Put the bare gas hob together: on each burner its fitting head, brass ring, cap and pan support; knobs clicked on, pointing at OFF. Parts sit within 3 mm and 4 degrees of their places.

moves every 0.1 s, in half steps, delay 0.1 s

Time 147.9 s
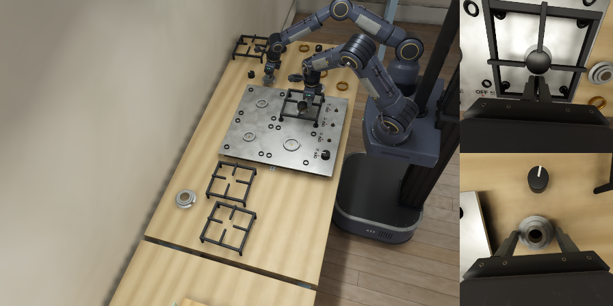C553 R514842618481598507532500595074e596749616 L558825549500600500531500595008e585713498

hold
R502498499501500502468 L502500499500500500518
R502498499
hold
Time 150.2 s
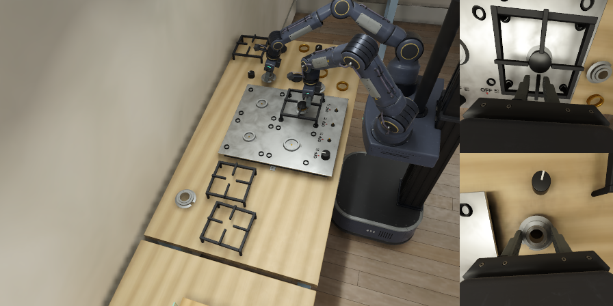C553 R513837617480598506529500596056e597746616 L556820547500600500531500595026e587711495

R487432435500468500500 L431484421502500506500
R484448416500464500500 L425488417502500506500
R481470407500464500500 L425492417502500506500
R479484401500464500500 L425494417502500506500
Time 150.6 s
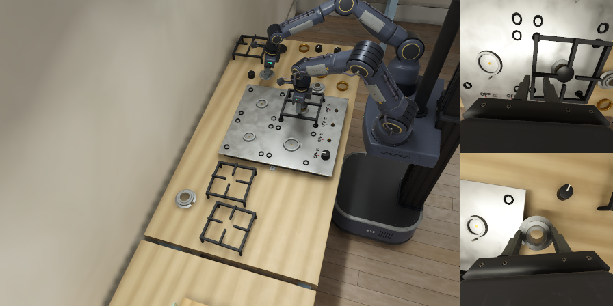C553 R511822604479598501505500600056e598742612 L542815532497600502532500595026e588710484

R479494397500466500500e474524458 L425494417500500506500
R481498401501466502500e472528459 L427494416500500506500
R483504408501468502500 L427496418500500506500
R484508416500470500500 L425498417502498506500
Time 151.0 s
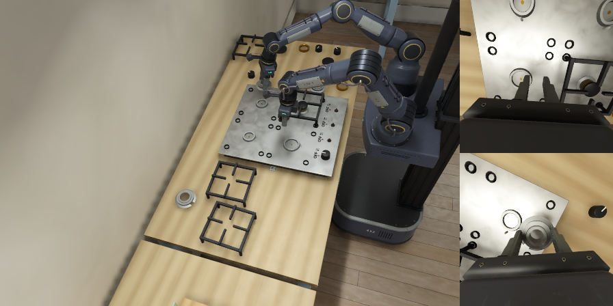C553 R506821585479598497482500598056e593746603 L527814516493600502532500595026e586712477

R487512436500476500500 L428500420502498506500
R494516453498482501500 L426500419500500506500
R498510477499490503500 L426500419500500506500
L427500418502500506500
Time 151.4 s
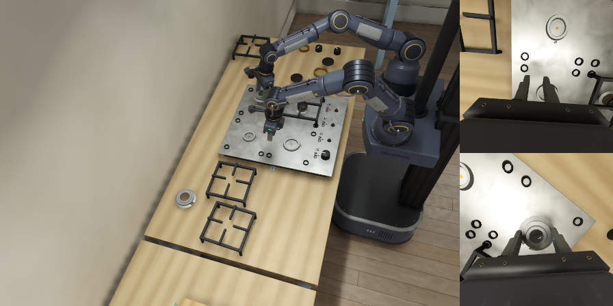C553 R503824567480598492461500592056e588751595 L508814495489599504531500595026e581717472

L428502420502500506500
L427504418500500506500
L429508422501500508500
L429512422
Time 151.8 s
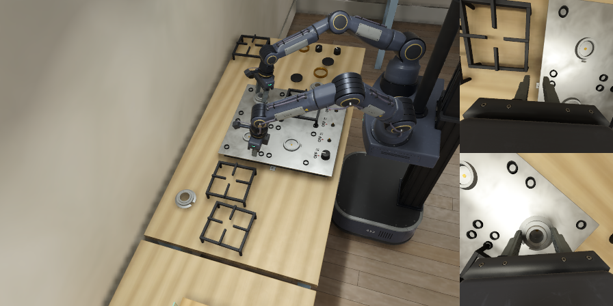C553 R502824566480598492460499592056e588752594 L492815477486599505531499595026e573726467

L432516425502498506500
L439522433500498506500
L456528450500500506500
L473532472
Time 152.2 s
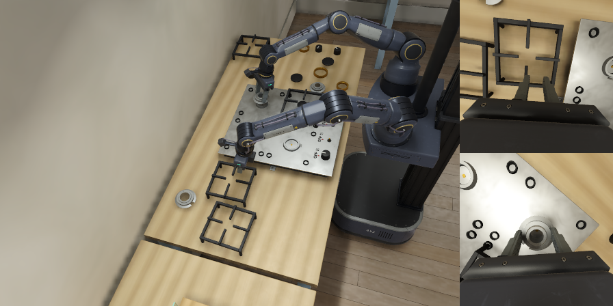C553 R502824566480598492460499592056e588752595 L477819461482598506531500595026e563739463

L487520488
hold
hold
L504496501
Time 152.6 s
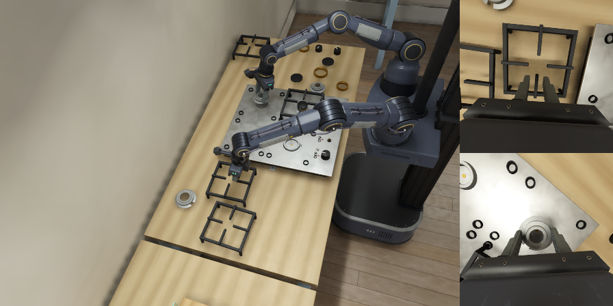C553 R502824567480598492460499592056e588751595 L473824457481598507531500595026e560746462

hold
hold
L503498503
hold
hold
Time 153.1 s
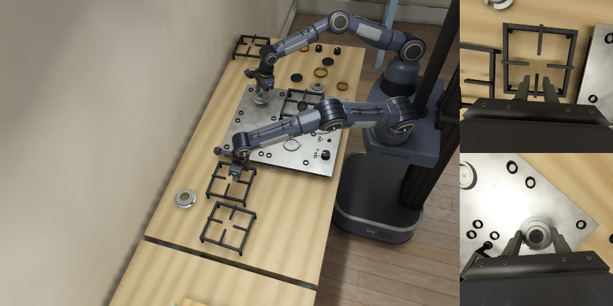C553 R502824567480598492460499592056e588752595 L473824457480598506531500595026e560745462

hold
R504512501
R505526502500498500500
R503530503
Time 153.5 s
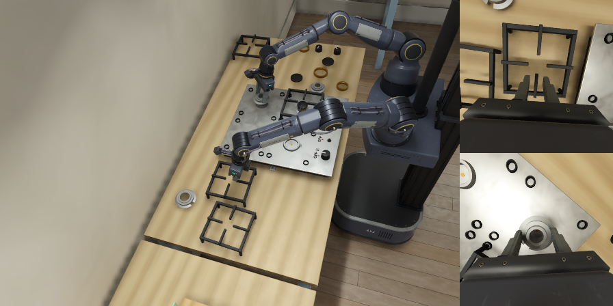C553 R502825566480598492460499592056e588752595 L473824457480598506531500595026e560745462

R503524503
R504518501
R503512501500500500517
R503504501
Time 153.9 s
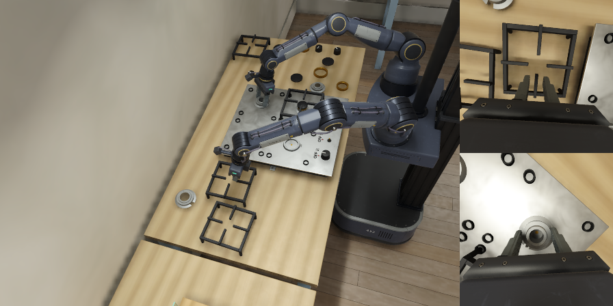C553 R503832567480598492459499591056e587754595 L473824457480598506531500595026e560745462

R503500501
hold
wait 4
R505498502
hold
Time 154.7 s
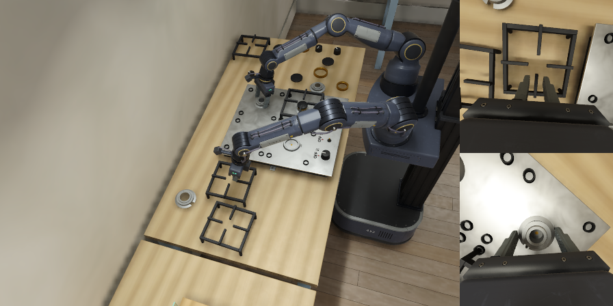C553 R503832567480598492459500591073e587755595 L473824457480598506531500595026e560745462

hold
R503498501
hold
R503494503
R508474510
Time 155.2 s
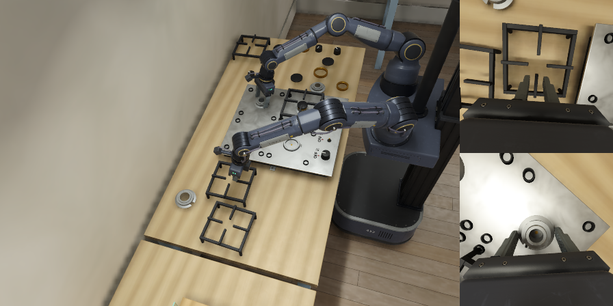C553 R503832567480598492459500591073e587755595 L473824457480598506531500595026e560745462

R516458522
R533464550500504500500 L505496502
R548480578500510500500
R556490595500512500500
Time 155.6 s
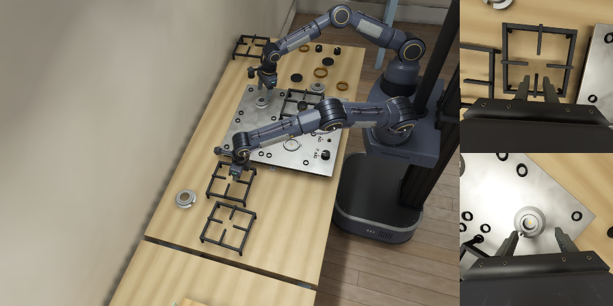C553 R507826575480598492461499592073e591748600 L473824457481598507531500595026e560745462

R557494598500512500500e545464571
R558496596499512498500
R558496596499512498500
R558496596500512500500
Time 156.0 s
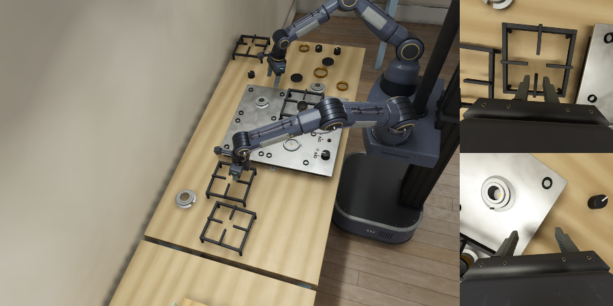C553 R518825593480598494469499595073e601739615 L473824457480598506531500595026e560745462

R556498596500512500500
R556498596500514500500
R556498596500514500500
R558500596499512498500
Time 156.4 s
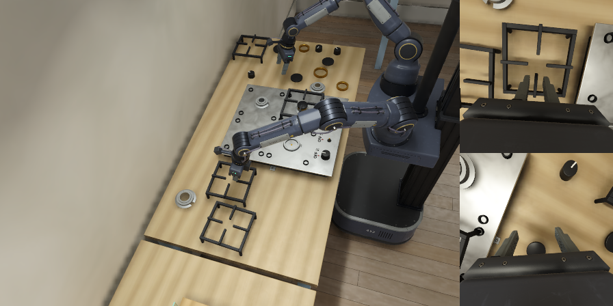C553 R531824616479598496479499598073e613733626 L473824457480598506531500595026e560745462

R558500594499512498500
R557500598500512500500
R558500596500512500500e547498536
R558502594500512500500e545502535
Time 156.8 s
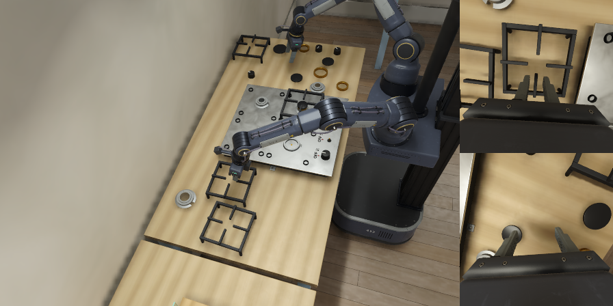C553 R544825637479598497488500599073e624730634 L473824457480598506531500595026e560745462

R556504595500512500500e541504530
R556506596502514499500e536506527
R556508595502514499500
R553512587500512500500
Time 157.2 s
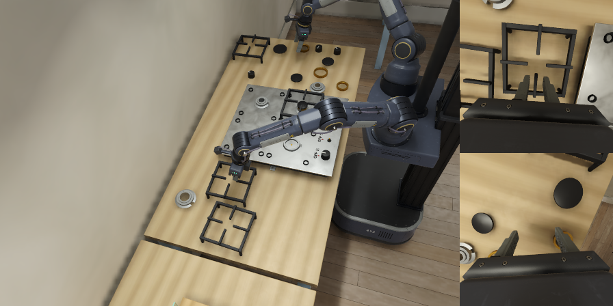C553 R556826658479598500498500600073e634730640 L473824457480598506531500595026e560745462

R548516578500510500500
R537520561500508500500
R526524542500506500500
R515516522500504500500
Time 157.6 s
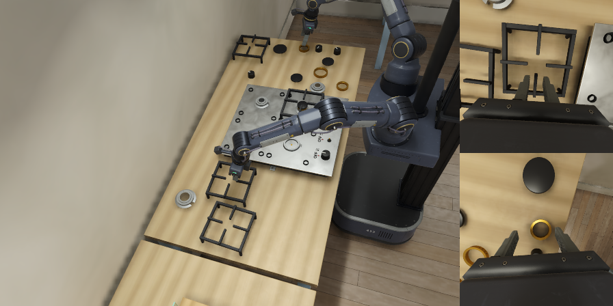C553 R565830673479598501505500600073e639733645 L473824457480598506531500595026e560745462

hold
hold
hold
hold
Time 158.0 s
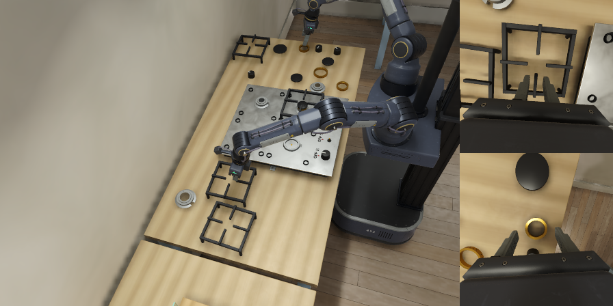C553 R565831675479598501506500600073e640734647 L473824457480598506531500595026e560745462

hold
R501500497
hold
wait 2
R500532500
